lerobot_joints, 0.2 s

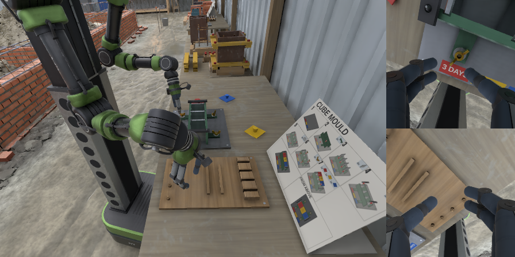R joints 23 7 104 42 -105 105, 493 -323 1013, 0 0 -100, -42 -91 0, 39, tips 0 -29 145, 12 28 147, -12 28 146. L joints -5 -35 127 25 -73 119, 274 184 929, -2 17 -99, 48 -86 -15, 40, tips 0 29 145, 12 -28 147, -12 -28 147. Torso joints 772. Base. Camera 637 -702 1500, -25 76 -60, 96 27 -6
{"right_j1.pos": 23.5, "right_j2.pos": 7.1, "right_j3.pos": 104.4, "right_j4.pos": 41.9, "right_j5.pos": -105.2, "right_j6.pos": 105.0, "right_grip.pos": 31, "right_thumb_x.pos": 0.0, "right_thumb_y.pos": -28.5, "right_thumb_z.pos": 145.3, "right_index_x.pos": 11.5, "right_index_y.pos": 28.1, "right_index_z.pos": 146.9, "right_middle_x.pos": -11.5, "right_middle_y.pos": 27.7, "right_middle_z.pos": 146.5, "left_j1.pos": -4.7, "left_j2.pos": -34.5, "left_j3.pos": 126.9, "left_j4.pos": 24.8, "left_j5.pos": -72.6, "left_j6.pos": 119.0, "left_grip.pos": 32, "left_thumb_x.pos": 0.0, "left_thumb_y.pos": 29.2, "left_thumb_z.pos": 145.5, "left_index_x.pos": 11.5, "left_index_y.pos": -27.8, "left_index_z.pos": 146.7, "left_middle_x.pos": -11.5, "left_middle_y.pos": -27.9, "left_middle_z.pos": 146.9, "t1.pos": 772.3, "forward.pos": 0.0, "left.pos": 0.0, "turn_left.pos": 0.0}

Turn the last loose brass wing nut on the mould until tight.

{"right_j1.pos": 23.5, "right_j2.pos": 7.1, "right_j3.pos": 104.4, "right_j4.pos": 41.9, "right_j5.pos": -105.2, "right_j6.pos": 105.0, "right_grip.pos": 31, "right_thumb_x.pos": 0.0, "right_thumb_y.pos": -28.1, "right_thumb_z.pos": 145.2, "right_index_x.pos": 11.5, "right_index_y.pos": 28.8, "right_index_z.pos": 146.6, "right_middle_x.pos": -11.5, "right_middle_y.pos": 27.8, "right_middle_z.pos": 146.4, "left_j1.pos": -0.5, "left_j2.pos": -32.3, "left_j3.pos": 127.7, "left_j4.pos": 30.7, "left_j5.pos": -86.9, "left_j6.pos": 100.0, "left_grip.pos": 32, "left_thumb_x.pos": 0.0, "left_thumb_y.pos": 29.4, "left_thumb_z.pos": 145.6, "left_index_x.pos": 11.5, "left_index_y.pos": -27.9, "left_index_z.pos": 146.6, "left_middle_x.pos": -11.5, "left_middle_y.pos": -28.0, "left_middle_z.pos": 146.8, "t1.pos": 772.2, "forward.pos": 0.2, "left.pos": 0.1, "turn_left.pos": 0.0}
